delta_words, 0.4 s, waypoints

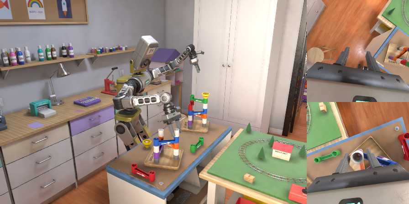R 121 592 1237, 28 92 -26, -69 0 -72, 50. L 392 398 2092, 38 93 -1, -23 9 -97, 50. Base. Camera 780, -1 31 95, 100 2 0

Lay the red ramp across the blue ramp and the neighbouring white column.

R left 26 up 47 near 23 ccw 1 tipleft 1 L right 0 B500500500
